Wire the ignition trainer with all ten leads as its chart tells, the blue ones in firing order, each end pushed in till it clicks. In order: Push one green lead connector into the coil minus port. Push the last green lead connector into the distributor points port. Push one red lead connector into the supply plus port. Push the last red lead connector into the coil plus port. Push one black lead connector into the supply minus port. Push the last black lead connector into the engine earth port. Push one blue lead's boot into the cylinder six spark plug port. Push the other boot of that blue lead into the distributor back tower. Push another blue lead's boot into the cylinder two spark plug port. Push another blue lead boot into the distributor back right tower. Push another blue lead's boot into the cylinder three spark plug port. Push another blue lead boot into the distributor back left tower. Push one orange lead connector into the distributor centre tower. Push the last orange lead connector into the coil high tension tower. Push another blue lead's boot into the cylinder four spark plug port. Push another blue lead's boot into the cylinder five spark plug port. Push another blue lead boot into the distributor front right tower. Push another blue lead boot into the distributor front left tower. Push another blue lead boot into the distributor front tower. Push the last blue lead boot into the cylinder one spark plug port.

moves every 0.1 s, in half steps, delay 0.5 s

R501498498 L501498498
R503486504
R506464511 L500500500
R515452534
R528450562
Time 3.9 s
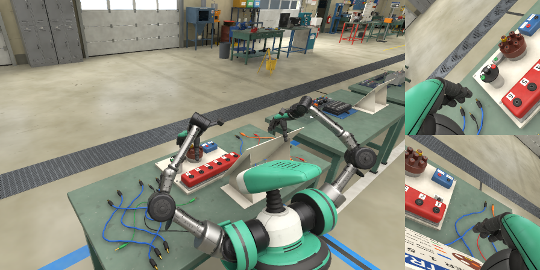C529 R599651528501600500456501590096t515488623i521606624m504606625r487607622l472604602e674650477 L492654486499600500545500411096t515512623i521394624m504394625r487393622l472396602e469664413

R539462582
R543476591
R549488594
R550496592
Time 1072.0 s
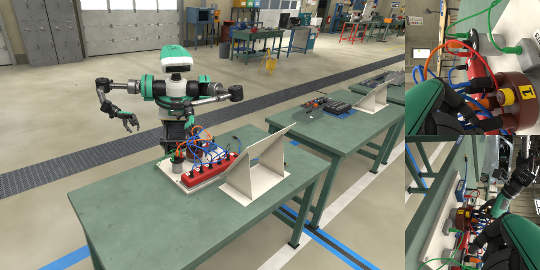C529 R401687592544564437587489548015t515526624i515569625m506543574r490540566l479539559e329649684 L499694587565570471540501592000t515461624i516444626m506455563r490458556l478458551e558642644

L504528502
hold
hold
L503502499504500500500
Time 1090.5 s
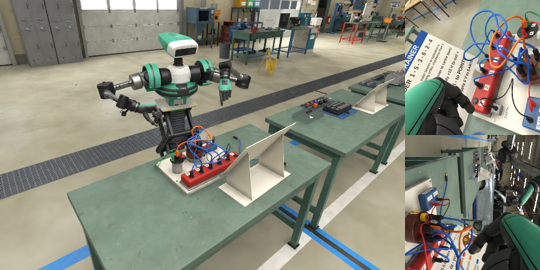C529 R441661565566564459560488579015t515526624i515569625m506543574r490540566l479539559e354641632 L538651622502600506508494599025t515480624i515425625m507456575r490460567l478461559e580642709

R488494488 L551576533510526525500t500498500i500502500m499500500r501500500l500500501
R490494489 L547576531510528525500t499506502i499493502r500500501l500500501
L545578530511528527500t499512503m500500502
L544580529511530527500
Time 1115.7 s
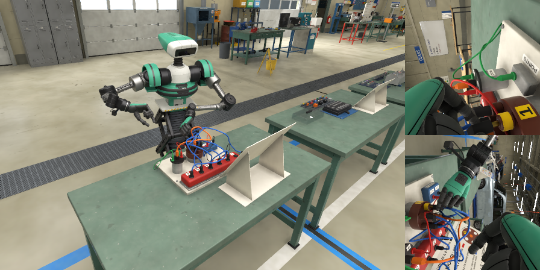C529 R433657557565564459561488579015t515526624i515569625m506543574r490540566l479539559e358644629 L488696586550555433578505563004t516468624i516443626m507454563r490457556l478458551e551673683

L500506500500510500500t500490498i501508498
L501506503500514500500i502509497
L502508501t502489497i502510496m500500499r500500499
L501510498502498501500t502488497i502512496l500500499
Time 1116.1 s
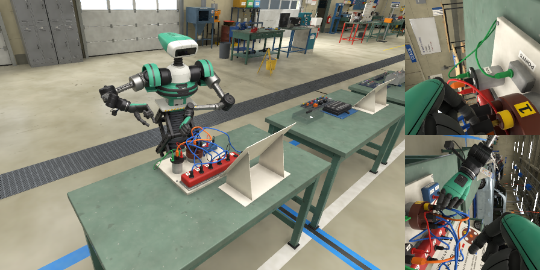C529 R433657557565564459561488579015t515526624i515569625m506543574r490540566l479539559e358644629 L488696586555556438575499566006t517469625i516443626m507455563r490457556l478458551e549672680

L499510497502492501500
L498512499t502489497m500500499
hold
Li502511496
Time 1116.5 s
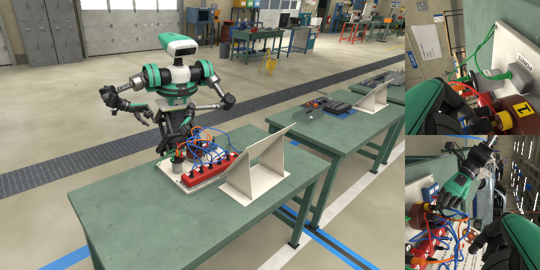C529 R433657557565564459561488579015t515526624i515569625m506543574r490540566l479539559e358644629 L488696586550555434580500560005t516469625i516443626m507455565r490457557l478459552e551671682

hold
hold
hold
Lt503485495i502514495
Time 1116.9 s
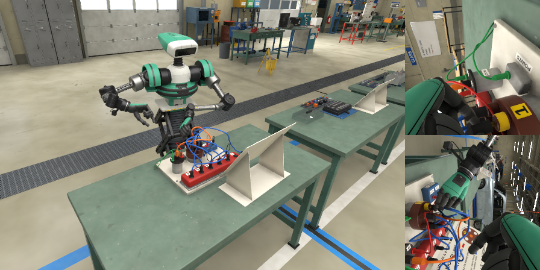C529 R433657557565564459561488579015t515526624i515569625m506543574r490540566l479539559e358644629 L488697586553556436578500563005t516469625i516443626m507455563r490457556l478459551e550672681

Lt504475490i505524489m500500501r500500501l501500501
Lt506463482i508535480
L502506501500506500500t506463482i508536479
L502508501500514500500m500500499r499500499l500500499
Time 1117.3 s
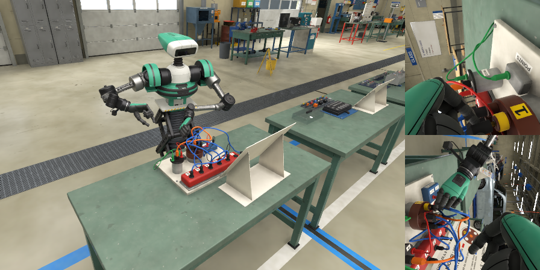C529 R433657557565564459561488579015t515526624i515569625m506543574r490540566l479539559e358644629 L488697586553556436578500563005t516468625i516443626m507455563r490457556l478459551e550672681

L502510501500516500500
L504510502500516500500
L504512502502518501500
L502514501502518501500
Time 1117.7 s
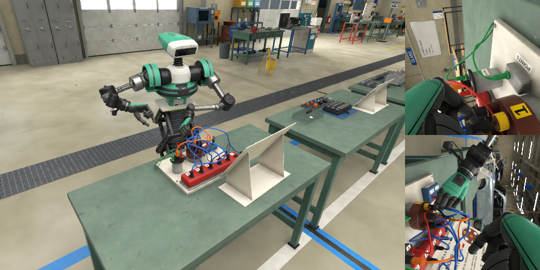C529 R433657557565564459561488579015t515526624i515569625m506543574r490540566l479539559e358644629 L488698586552555435579500562003t516467624i516443626m507455564r490457557l479459552e550672682

L504514500502516501500
L504514500502516501500
L504516500502518501500
L504518500502518501500
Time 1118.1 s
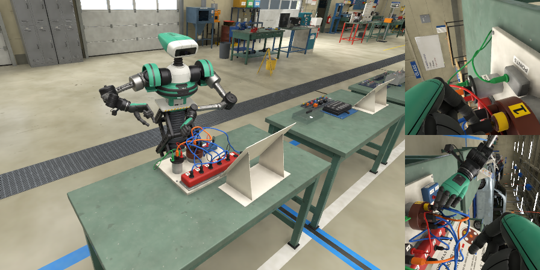C529 R433657557565564459561488579015t515526624i515569625m506543574r490540566l479539559e358644629 L488698586544555429585500552003t516467624i516443626m507455563r489458556l478459551e555670684

L504518500502516501500
L504520500503516499500
L504516500
L502516501502504501500
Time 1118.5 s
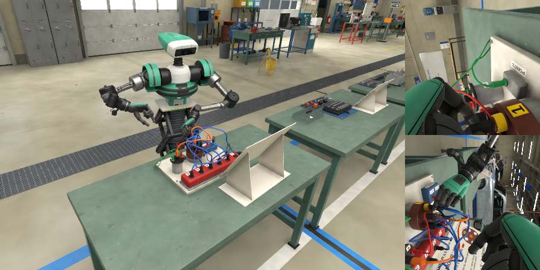C529 R433657557565564459561488579015t515526624i515569625m506543574r490540566l479539559e358644629 L488699586534555424591500541003t515467624i516443626m507455563r489458556l478459551e558667686

L503518499
L503520499
hold
hold
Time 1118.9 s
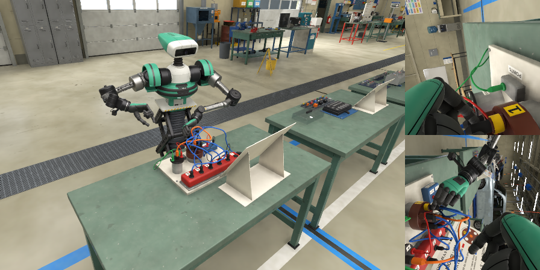C529 R433657557565564459561488579015t515526624i515569625m506543574r490540566l479539559e358644629 L489700586527555421595500532003t515466624i516443626m507455563r489458556l478459551e561664687

L503512499t505479492i504522491
R502498496 L502504501t500498500i500502500
R504476500 L500496509t500501500i500499500
R508454506502500501500 L496488518t500502500i500499500
R518442517511502505500 L493482525t500502500i500500499
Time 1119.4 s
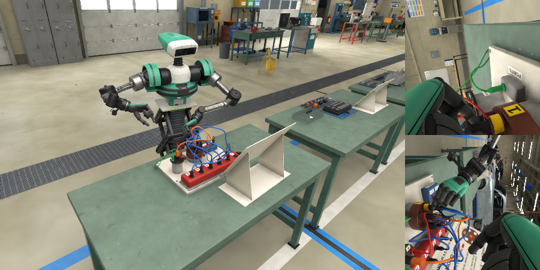C529 R433657557565564459561488579015t515526624i515569625m506543574r490540566l479539559e358644629 L489700586526555420595500531003t515466624i516443626m507455563r489458556l478459551e561665687

R527442526521506512500 L494474531500502500500t500503500i500499499e513482506
R534456527531512519500 L497458543509512500500t500507500i499492499m500501505r500500503l500500503e531448506
R534472522536514522500 L506442554520522500500i499491500m500501504r500501504l500501503
R531482519536516522500 L517444552526530501500m499501508r500502507l501502506
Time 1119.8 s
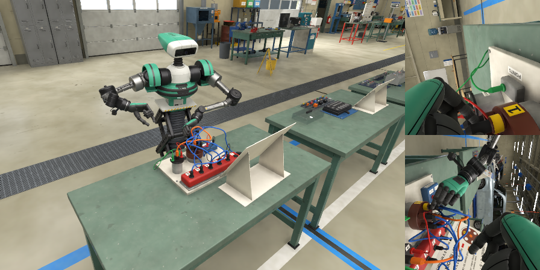C529 R434654557565564459561488579015t515526624i515569625m506543574r490540566l479539559e358644628 L489699587526556421595500532006t515468624i515439627m507455563r489458556l478459551e562664687

R529484518534516522500 L529450547528532502500t500501500i500497500l501501503
R528488520531518523500 L545450545529530505500m500499504r500499503l500500503e537418539
R530490521533522524500 L560448546527528504500m500500502r500500502l500500502e533456553
R532490522532524526500 L574450550525526503500m500500502r500500502
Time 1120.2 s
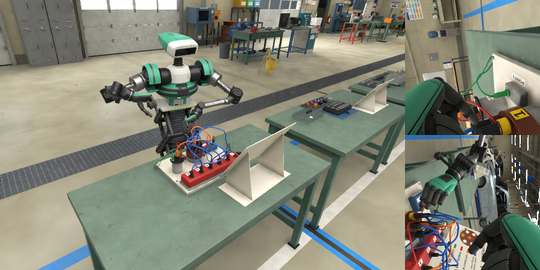C529 R439644562556577468567481572015t515526624i515569625m506543574r490540566l479539559e364643622 L488692595522559422597498526011t515472624i515437625m507456565r490458558l478459552e568654689

R532490522531526528500 L582454552521522503500m500500502
R531490519528530529500 L588456553514516502500m500500502r500500501l501500501
R531492519527534528500 L593460551509510500500
R530492521525536527500 L596464550504506500500r500501501l501500501e514488578
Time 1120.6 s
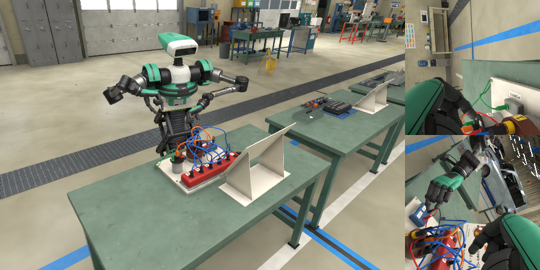C529 R445641566538591483579477557015t515526624i515569625m506543574r490540566l479539559e370641617 L495682606506574433600497505016t515475624i515431625m506456571r490459563l478460557e577637698

R529492523523538526500 L597466548e511486580
R528492520519540525500 L599468544e505488573
R528492520518542524500e514480493 L601470543e503490570
R526492519514544522500 L602470541
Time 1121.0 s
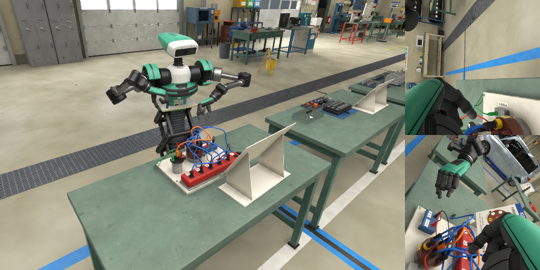C529 R451640571516599499593485534015t515526624i515569625m506543574r490540566l479539559e377638613 L512673617496582442600499491016t515475624i515431625m506457574r490459565l478461559e582636713

R526494521513544519500 L602472541
R526496521510546516500 L603474540
R526494521508548515500 L606474539
R524492520505550513500 L598478535
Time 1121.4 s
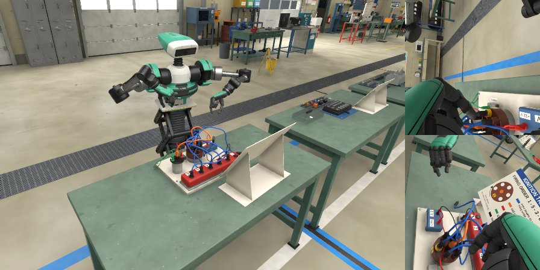C529 R457638576498599513600501505015t515526624i515569625m506543574r490540566l479539559e381635610 L533666628494582443599500490016t515475624i515431625m506457574r490460566l479461559e583633730

R524494520504550511500 L587480530
R523494522502550505500 L569484523501500498500
R523494522500550504500 L548488516
R521494521497552501500 L529494509
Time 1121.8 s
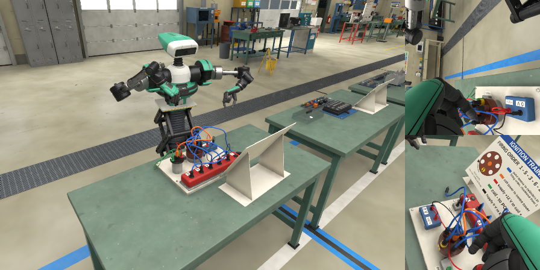C529 R462637581491597524595516472015t515526624i515569625m506543574r490540566l479539559e383632609 L554660637494582443599500490016t515475624i515431625m506457574r490460566l479461559e582632740

R521494521496552498500e497486501
R520492523496550494500
R519492525495550491500 L500498500
R521494525493548488500
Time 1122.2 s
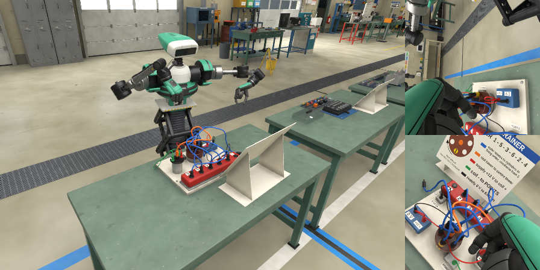C529 R467635585494596529577523440015t515526624i515569625m506543574r490540566l479539559e385629609 L571656643494582443599500489016t515475624i515431625m506457574r490460566l479461559e582631743

R521494525491548487500
R519494525492546483500
R519494525491546481500
R519496525491544478500
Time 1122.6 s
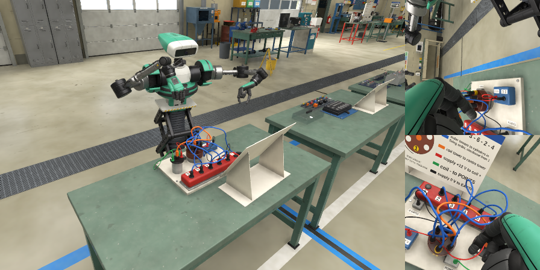C529 R472634590507596526549519415015t515526624i515569625m506543574r490540566l479539559e385627609 L573655644494582444599500490016t515475624i515431625m506457574r490460566l479461559e582632743

R519494525490542475500
R518496524491536476500
R517496521492528479500e516484499
R513496515495518487500e504480500
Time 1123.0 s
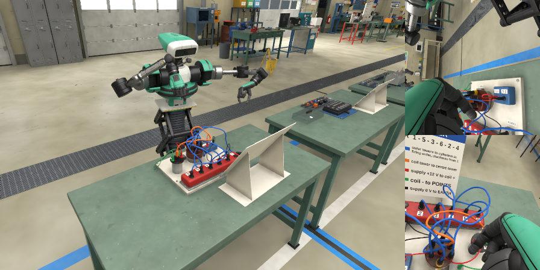C529 R478633594525596514518510402015t515526624i515569625m506543574r490540566l479539559e387626608 L573655644494582444599500490016t515475624i515431625m506457574r490460566l479461559e582632743

R508498511498508495500e506482501
R505500504e502488501
hold
hold
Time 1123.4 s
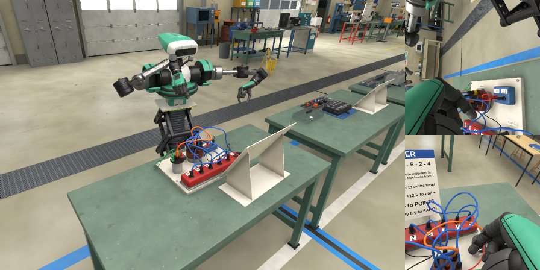C529 R482631599543590497490501401015t515526624i515569625m506543574r490540566l479539559e390624607 L573655644494582444599500490016t515475624i515431625m506457574r490460566l479461559e582632743

hold
hold
B501504505
B504516519
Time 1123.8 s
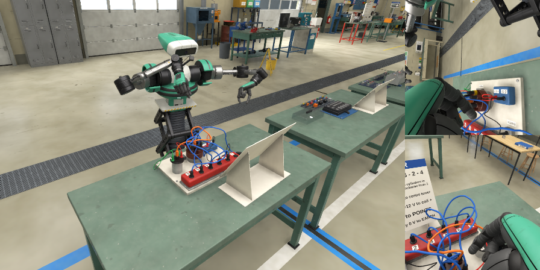C529 R484631600546588492484500401015t515526624i515569625m506543574r490540566l479539559e391621607 L573655644494582444599500490016t515475624i515431625m506457574r490460566l479461559e582631743

B508531536
B511543549
B512547554
B511544551
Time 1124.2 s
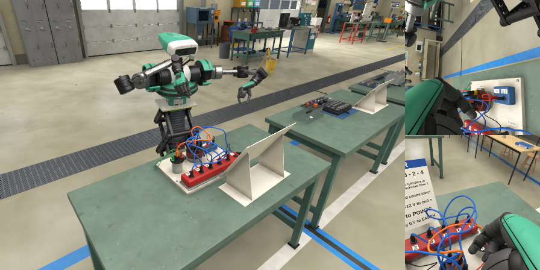C529 R485631600546588493484500401015t515526624i515569625m506543574r490540566l479539559e392621607 L574655644495582444600499490016t515475624i515431625m506457574r490460566l479461559e582631744

B509534539
B505518521
hold
hold
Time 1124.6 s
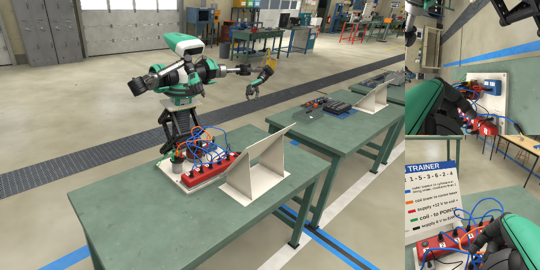C529 R516631609546589499498500400015t515526624i515569625m506543574r490540566l479539559e422621604 L599656664502582443600500503016t515475624i515431625m506457574r490460566l479461559e593631764

hold
hold
hold
hold
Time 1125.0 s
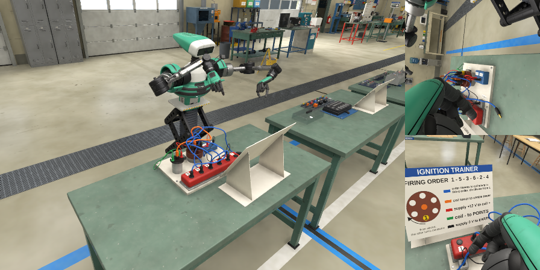C529 R533631617546589502505500400015t515526624i515569625m506543574r490540566l479539559e439621603 L611656678506582443599500511016t515475624i515431625m506457574r490460566l479461559e598631776

hold
hold
hold
R518518500
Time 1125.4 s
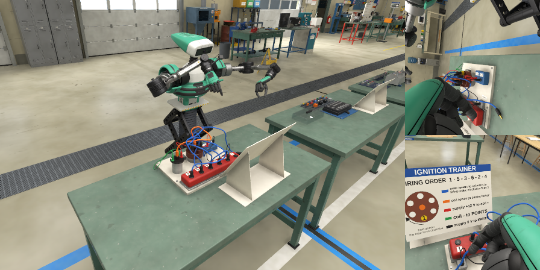C529 R533631616546589502505500400015t515526624i515569625m506543574r490540566l479539559e439621603 L611655677506582444599500511016t515475624i515431625m506457574r490460566l479461559e598631776

R538538500
R555558497
R562574494
R562584491
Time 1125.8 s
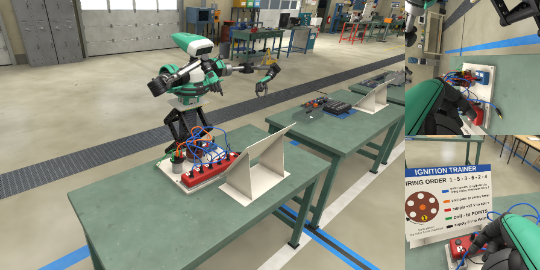C529 R532631616547588502505500400015t515526624i515569625m506543574r490540566l479539559e439621603 L610655677506582444599499511016t515475624i515431625m506457574r490460566l479461559e598631776

R558588490e533530500
R552590487
R548594487
R543598485
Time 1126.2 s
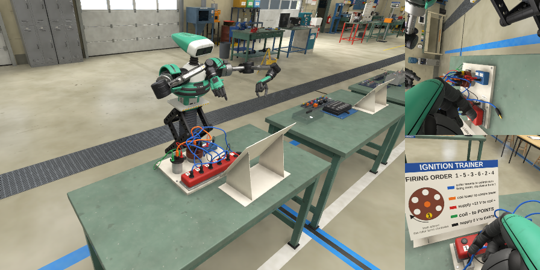C529 R542643615546589502505500400015t515526624i515569625m506543574r490540566l479539559e446626603 L610655677506582444599500511016t515475624i515431625m506457574r490460566l479461559e598631776

R537598482e518540504
R529600481e513540506
R524602478502502501500e510540507
R517602477e507540508
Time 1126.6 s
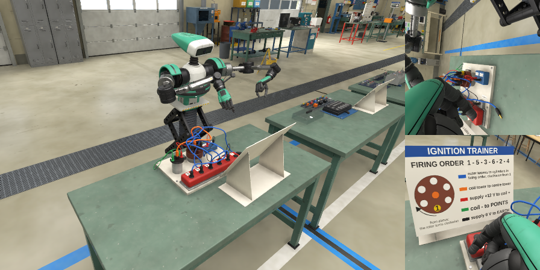C529 R554662613546589502505500400015t515526624i515569625m506543574r490540566l479539559e454633603 L610655677506582444599499511016t515475624i515431625m506457574r490460566l479461559e598631776

R513604477e505540509
R508604477e502542510
R502600477e502540510
R497592479e500536509
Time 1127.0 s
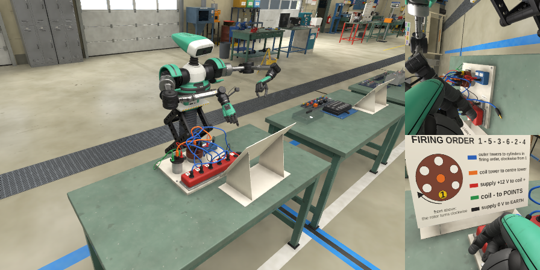C529 R561684608545589502504500400015t515526624i515569625m506543574r490540566l479539559e457642604 L610655677506582444599499511016t515475624i515431625m506457574r490460566l479461559e598631776

R497576483e500530509
R498556490e501522507
R497538496
R498518499
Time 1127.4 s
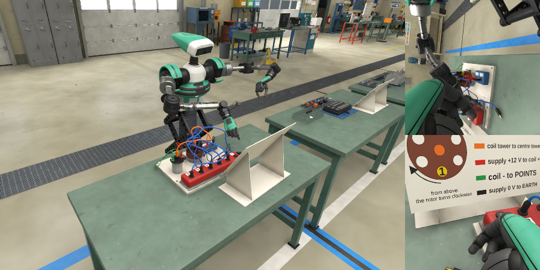C529 R563706604545589502504500400015t515526624i515569625m506543574r490540566l479539559e458651606 L610655677506582444599500511016t515475624i515431625m506457574r490460566l479461559e598631776

hold
hold
hold
R501502498
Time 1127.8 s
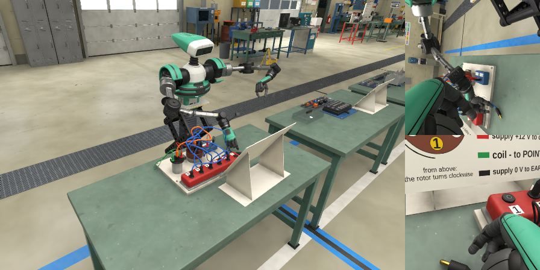C529 R562719601545589502504500400015t515526624i515569625m506543574r490540566l479539559e458656608 L610655677506582444599500511016t515475624i515431625m506457574r490460566l479461559e598631776

R502504496
R504508497501500498500
R504508500
R504508500499500497500
R504508497499500497500
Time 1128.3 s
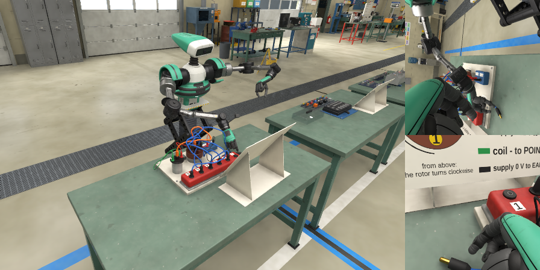C529 R562720601545589502504500400015t515526624i515569625m506543574r490540566l479539559e458656608 L610655677506582444599500511016t515475624i515431625m506457574r490460566l479461559e598631776

R504510497501498498500
R504510497501498498500
R503510499
R501510498501500498500
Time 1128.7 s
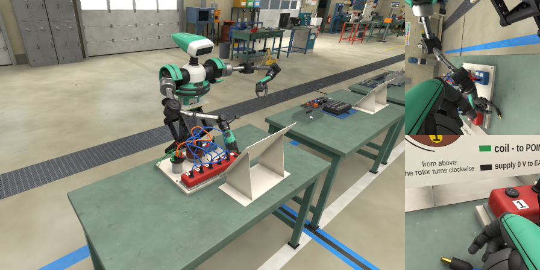C529 R563722601546589502504500400015t515526624i515569625m506543574r490540566l479539559e459657609 L610655677506582444599500511016t515475624i515431625m506457574r490460566l479461559e598631776

R501508498
R501508498
R502510501
R501510503
